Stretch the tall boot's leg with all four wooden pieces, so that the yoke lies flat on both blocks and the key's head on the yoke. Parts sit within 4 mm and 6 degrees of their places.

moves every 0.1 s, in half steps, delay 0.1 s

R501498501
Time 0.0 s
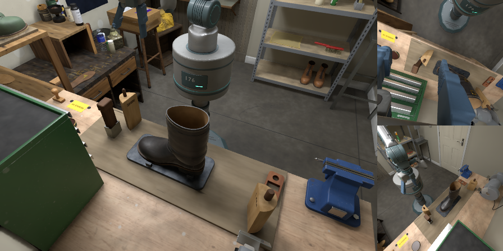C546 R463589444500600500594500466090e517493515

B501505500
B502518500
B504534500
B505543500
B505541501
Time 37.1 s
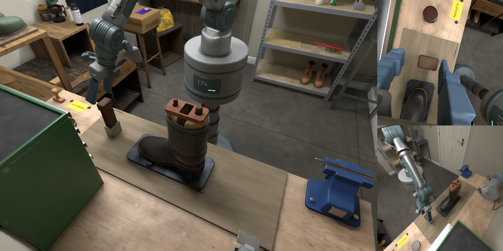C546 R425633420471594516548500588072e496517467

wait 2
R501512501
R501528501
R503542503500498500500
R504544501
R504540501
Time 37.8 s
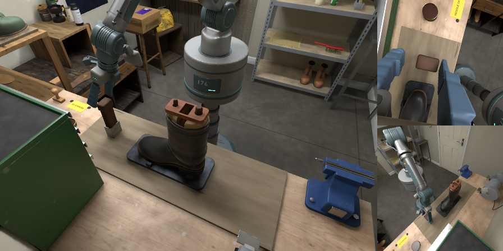C546 R425638420471594516548500588072e495519465

R504530501
R503514503
hold
hold
R503498500500500500470
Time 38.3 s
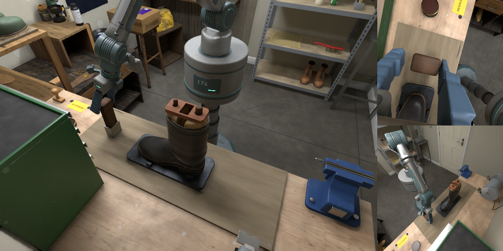C546 R425645421471594516547500588072e493522463

R503498500
hold
hold
hold
hold
R503476503
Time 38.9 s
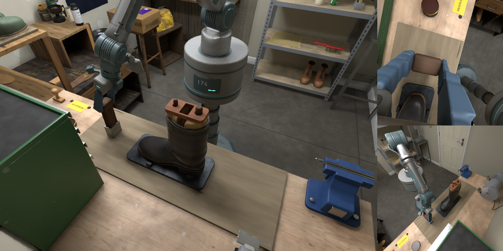C546 R425645420471594516547500588054e493522463

R503452503
R503420500
R506400500
R514386494
R524386490
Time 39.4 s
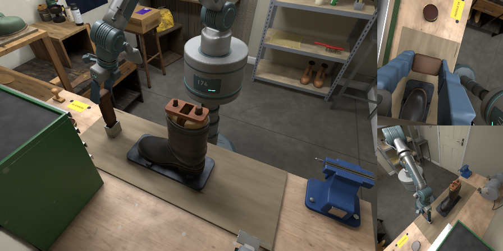C546 R425632420471594516547500588054e497517468

R541392478
R555398469
R567404465
R573408462
R574414461
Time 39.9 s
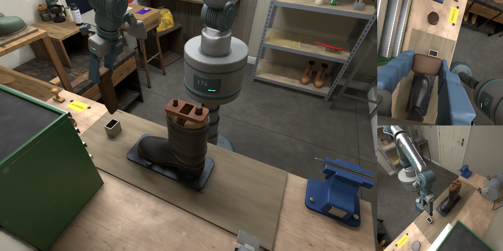C546 R435606414471594516547500588054e508508473

R577418458
R580420458
R581420456
R584424456
R584426456
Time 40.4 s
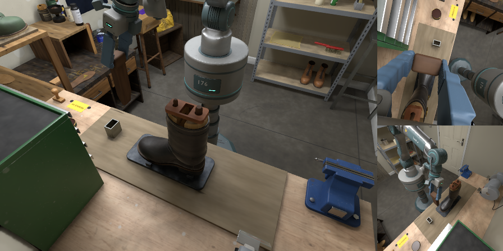C546 R454586403471594516547500588054e518504474

R586428455
R584428453
R586432452
R587434453
R590436453
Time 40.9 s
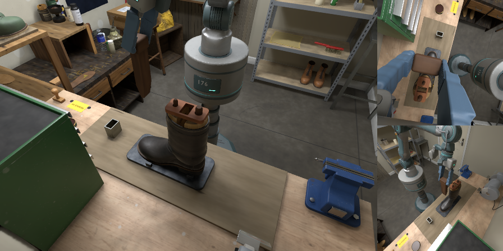C546 R475568391471594516547500588054e525505471

R590438453500502500500
R591450452
R588464452
R573490459
R555514472
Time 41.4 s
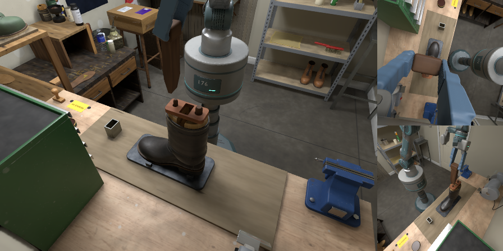C546 R498555378471594517548499588054e532510460

R529532487
R511534497
R500522503
hold
R499498504
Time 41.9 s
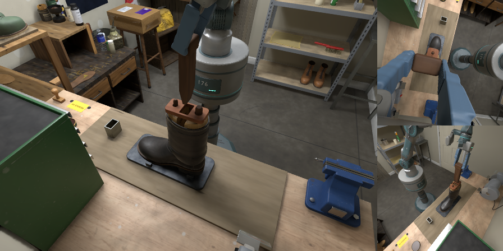C546 R505561374471594517548499588054e535512457

hold
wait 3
R497498506
hold
R496496504
hold
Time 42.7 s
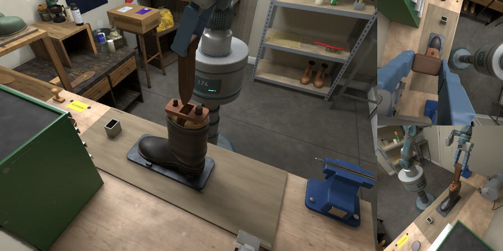C546 R505562374471594517548499588054e535512457

hold
hold
R500520506
R500542506499500499500
R500556506
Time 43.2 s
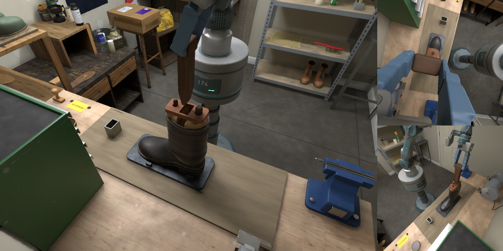C546 R505563374471594517548499588054e535512457

R500558503
R500564503
R500574503
R500590503
R500604503
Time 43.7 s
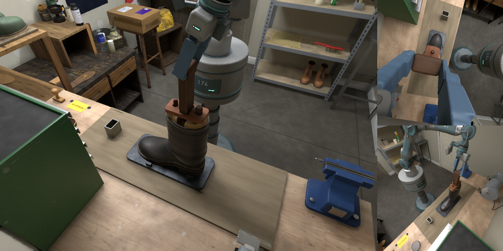C546 R505579374472594516548499588054e535511458

R500604503
R500592503
R500566503
R499544504
R499518504
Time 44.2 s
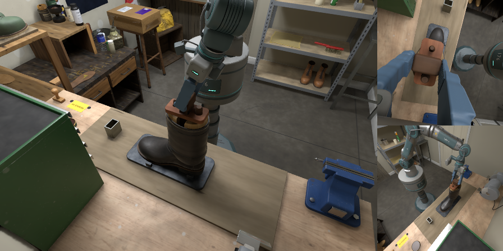C546 R505604374472594517548499588054e534514454

hold
hold
R499500501501500499515
hold
hold
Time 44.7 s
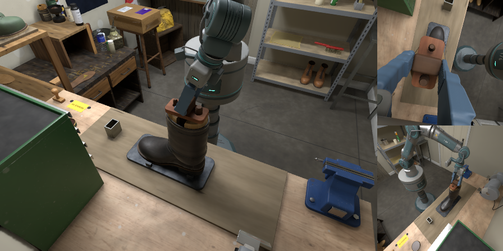C546 R505606374472595516548499588054e534515453

hold
hold
hold
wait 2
R500478506
R503458508
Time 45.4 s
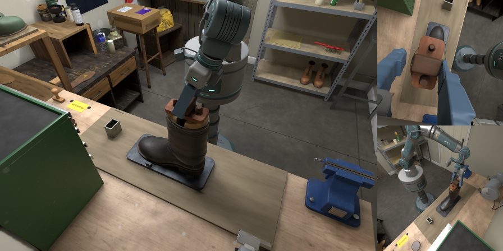C546 R505607374472595517548499588069e534515453

R504438515
R505430524
R508426547
R514428569
R517438583
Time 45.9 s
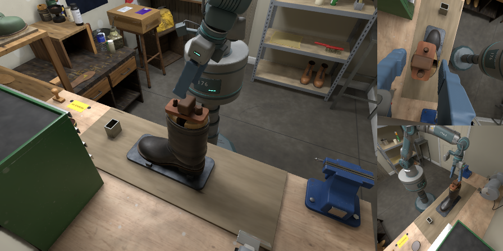C546 R506591380472595516548499588069e535510460

R517450580
R514466563
R509478542
R505488521
R502494510
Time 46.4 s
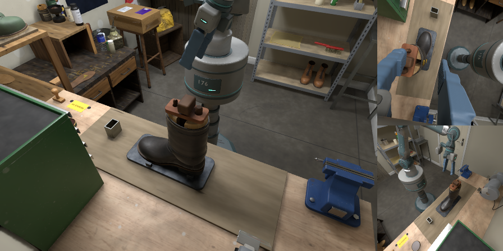C546 R510582396472595516548499588069e537501477

hold
hold
hold
hold
hold
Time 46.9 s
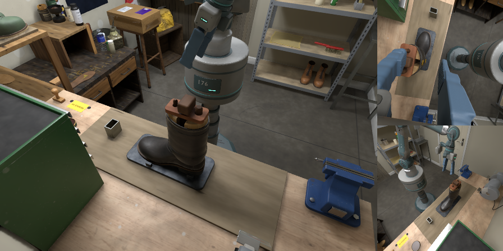C546 R510582396472595517548499588069e537500478

hold
hold
hold
hold
hold
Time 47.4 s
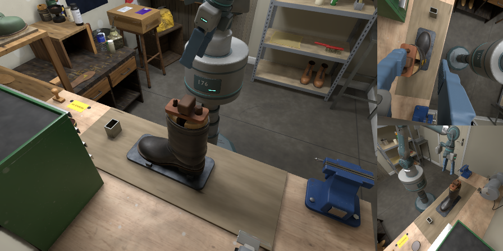C546 R510582396472595517548499588069e537500478

done
